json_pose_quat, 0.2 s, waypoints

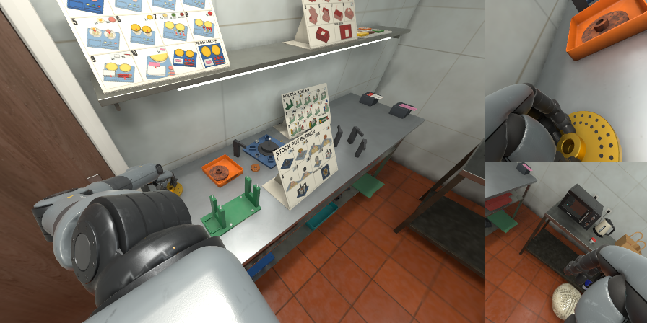R 511 -328 586, 0 0 -100, 100 0 0, 96, tips 17 -13 122, 29 106 123, 6 107 125, -18 107 121. L 147 761 35, -1 1 -100, -83 -56 0, 23, tips 16 -26 123, 25 -67 125, 6 -65 124, -13 -40 58. Base. Head 54 43. Camera 99 70 768, 43 60 -68, 81 -58 0
{"right": {"position": [0.511, -0.328, 0.586], "rotation": [0.000, 0.707, 0.707, -0.001], "gripper": 0.096, "thumb": [0.017, -0.013, 0.122], "index": [0.029, 0.106, 0.123], "middle": [0.006, 0.107, 0.125], "ring": [-0.018, 0.107, 0.121]}, "left": {"position": [0.147, 0.761, 0.035], "rotation": [0.002, -0.882, 0.471, 0.005], "gripper": 0.023, "thumb": [0.016, -0.026, 0.123], "index": [0.025, -0.067, 0.125], "middle": [0.006, -0.065, 0.124], "ring": [-0.013, -0.040, 0.058]}, "base": [0.000, 0.000, 0.000], "head": [0.951, 0.749]}

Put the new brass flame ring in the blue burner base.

{"right": {"position": [0.511, -0.330, 0.586], "rotation": [0.000, 0.707, 0.707, 0.000]}, "left": {"position": [0.158, 0.749, 0.063], "rotation": [0.002, -0.857, 0.516, 0.007], "gripper": 0.009, "thumb": [0.021, -0.059, 0.110], "index": [0.023, -0.048, 0.118], "middle": [0.006, -0.051, 0.118], "ring": [-0.013, -0.041, 0.057]}}
